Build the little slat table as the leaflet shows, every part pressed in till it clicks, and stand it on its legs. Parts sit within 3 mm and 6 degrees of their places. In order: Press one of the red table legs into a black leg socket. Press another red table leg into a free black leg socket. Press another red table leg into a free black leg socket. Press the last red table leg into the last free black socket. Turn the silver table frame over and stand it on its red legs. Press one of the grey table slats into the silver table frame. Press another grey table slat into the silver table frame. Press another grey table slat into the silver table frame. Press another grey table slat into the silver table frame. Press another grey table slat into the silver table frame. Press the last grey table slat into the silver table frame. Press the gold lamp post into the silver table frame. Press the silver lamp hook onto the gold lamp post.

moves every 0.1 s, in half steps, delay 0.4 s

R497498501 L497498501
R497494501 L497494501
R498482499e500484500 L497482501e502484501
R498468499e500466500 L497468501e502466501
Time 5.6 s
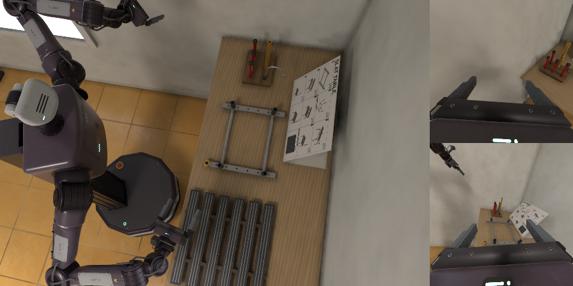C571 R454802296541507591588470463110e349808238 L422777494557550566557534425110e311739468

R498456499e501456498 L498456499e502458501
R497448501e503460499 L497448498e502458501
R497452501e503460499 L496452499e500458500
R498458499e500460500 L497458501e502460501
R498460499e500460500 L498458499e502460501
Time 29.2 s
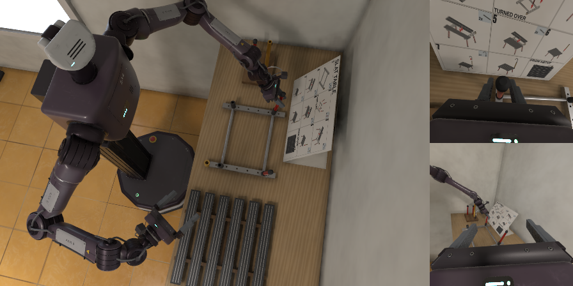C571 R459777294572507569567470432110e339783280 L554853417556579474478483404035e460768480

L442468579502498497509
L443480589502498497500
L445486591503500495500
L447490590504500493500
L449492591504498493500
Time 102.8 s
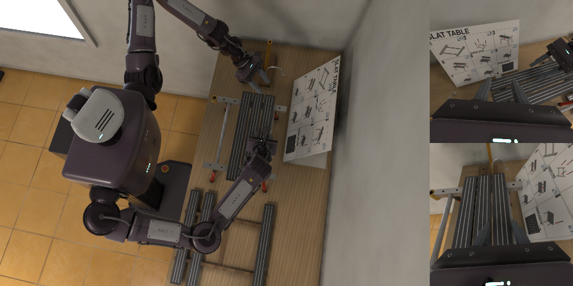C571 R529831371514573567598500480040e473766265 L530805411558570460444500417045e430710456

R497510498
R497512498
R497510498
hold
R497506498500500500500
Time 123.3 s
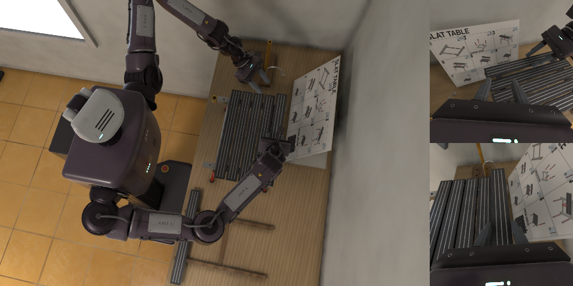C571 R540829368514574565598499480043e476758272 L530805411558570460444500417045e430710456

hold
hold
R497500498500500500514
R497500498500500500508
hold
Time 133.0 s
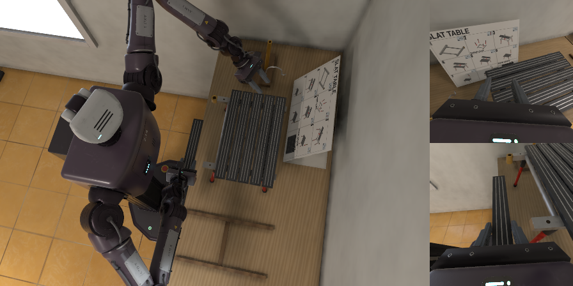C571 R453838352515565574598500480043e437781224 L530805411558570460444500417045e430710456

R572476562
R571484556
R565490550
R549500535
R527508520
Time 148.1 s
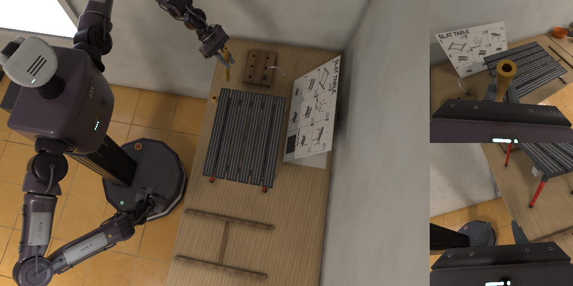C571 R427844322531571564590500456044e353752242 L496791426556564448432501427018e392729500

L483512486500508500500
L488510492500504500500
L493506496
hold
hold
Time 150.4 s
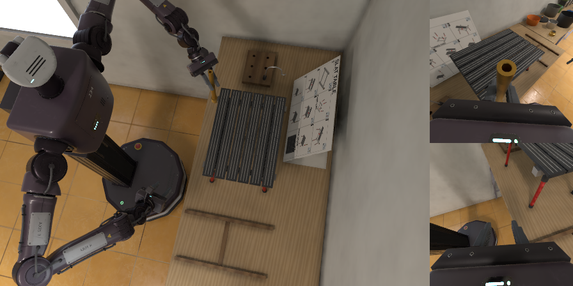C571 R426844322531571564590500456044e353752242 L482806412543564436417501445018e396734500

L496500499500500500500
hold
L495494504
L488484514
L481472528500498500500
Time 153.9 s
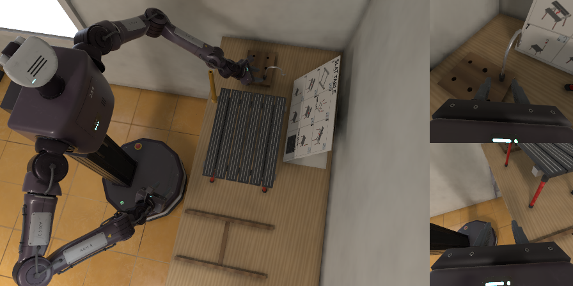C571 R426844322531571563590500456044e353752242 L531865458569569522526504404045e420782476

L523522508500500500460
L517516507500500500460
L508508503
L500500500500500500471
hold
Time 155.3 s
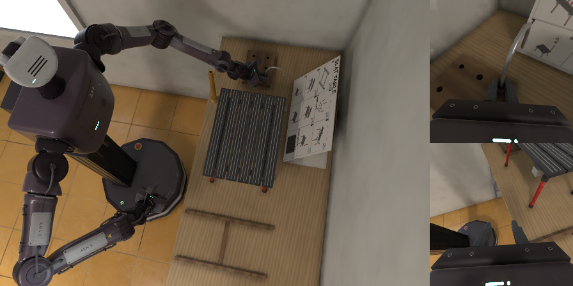C571 R427844322531571563590500456044e353752242 L540873461569569521526504403016e427787464

L487412487498518499500
L477408477498528499500
L472410474498534499500
L470410473498536499500
L467412471497536501500
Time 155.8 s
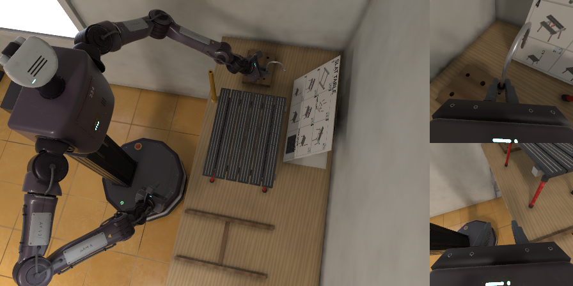C571 R427844322531571564590500456044e353752242 L540855459570569516519504402016e423779476

L463414468497538501500
L462418467498538499500
L459422468498536499500
L456424466496536499500
L452428463496538499500
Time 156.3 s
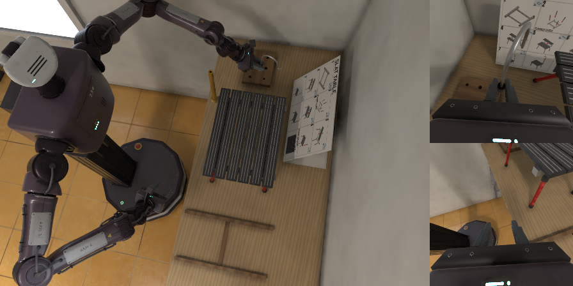C571 R427844322531571564590500456044e353752242 L531831451572569491485503401016e414763490

L451432462498538499500
L449432461498536499500
L446432459497536501500
L444432458497538501500
L441430459498538499500
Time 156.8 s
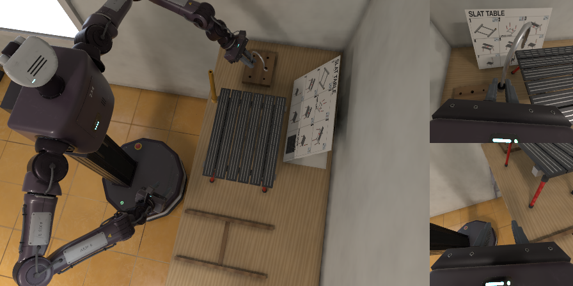C571 R427844322531571564590500456044e353752242 L518811441565568466453502412016e406750497

L439428457498536499500
L438426456497536501500
L438424456496538499500
L435422457496538499500
L435422457498536499500
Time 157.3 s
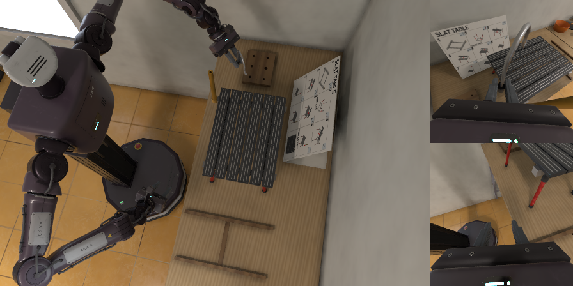C571 R427844322531571563590500456044e353752242 L505795431552567447428501431016e400742499

L442430461498532499500
L450442467497528501500
L461462476497520501500
L472480484497514501500
L481490489498510499500
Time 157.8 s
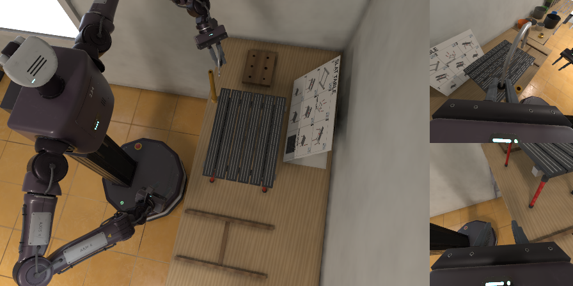C571 R427844322531571563590500456044e353752242 L486773419530566431408501461016e397738500

L488496492500506500500
L493500496500504500500
L496500499
hold
hold
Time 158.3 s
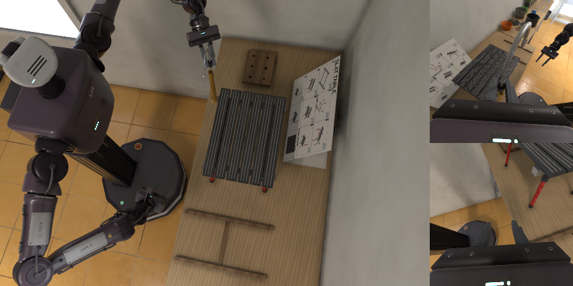C571 R427844322531571563590500456044e353752242 L480768414520566427404500473016e399739499

L496514499
L495528497499500502500
L497528498
L497526501
L497524501
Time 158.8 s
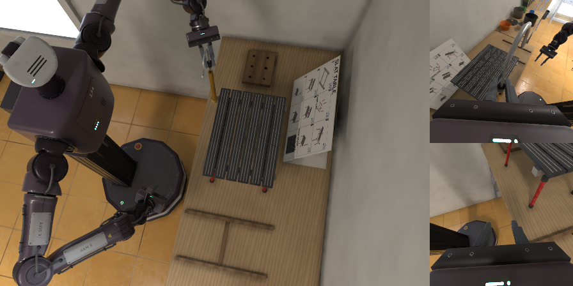C571 R427844322531571563590500456044e353752242 L479769414520566427403500474016e399739499

L496522499498498499500
L496522499
L496520499
L497512501
hold
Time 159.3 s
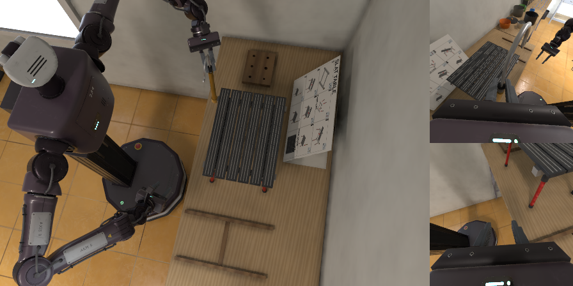C571 R427844322531571563590500456044e353752242 L479777414520565427404499473016e397738500

hold
hold
L496506499502500501524
L496500499
hold
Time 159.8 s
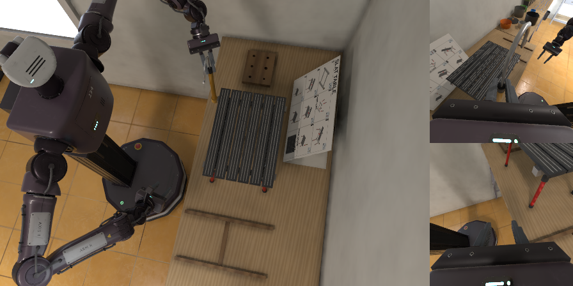C571 R426844322531571564590500456044e353752242 L479778414521564426404500473016e396737500

L494500501
hold
L493494503
L493484514
L492472531500500500504
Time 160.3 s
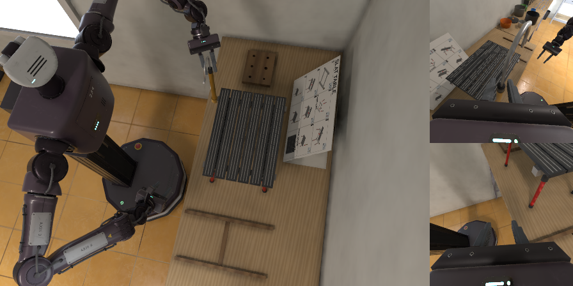C571 R427844322531571563590500456044e353752242 L479779414520565427404500473039e396737500

L485462552e470482502
L479460568500500500511e457474503
L475466574
L475478574500502500505
L480484559
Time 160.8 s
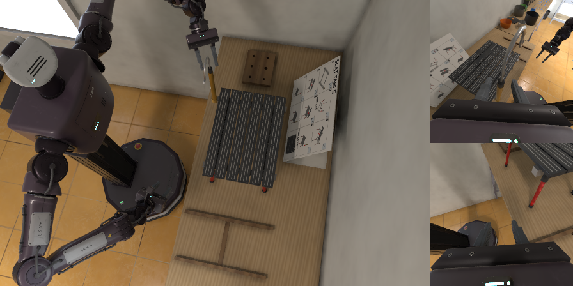C571 R427844322531571564590500456044e353752242 L477773421520565427404500473044e391733500

L486490539
L494496520
hold
hold
hold
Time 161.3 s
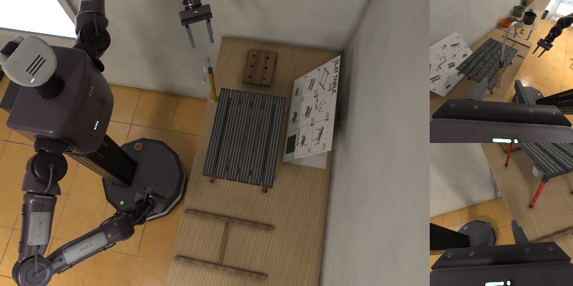C571 R426844322531571563590500456044e353752242 L472767438520565427404500473060e379725500

hold
hold
hold
hold
hold
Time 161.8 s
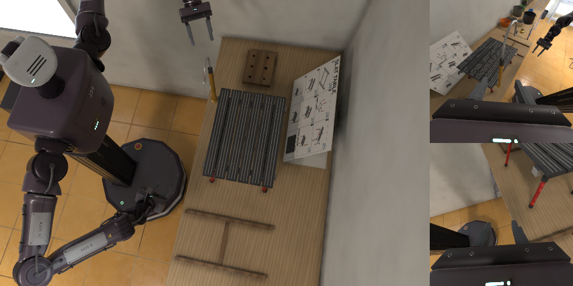C571 R427844322531571563590500456044e353752242 L472767439520565427404500474060e379725500

hold
hold
hold
hold
hold
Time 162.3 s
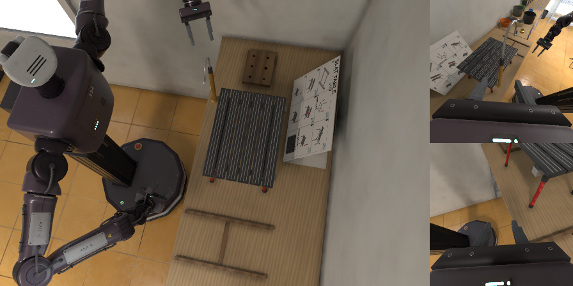C571 R427844322531571563590500456044e353752242 L472767439520565427404500474060e379725500

done
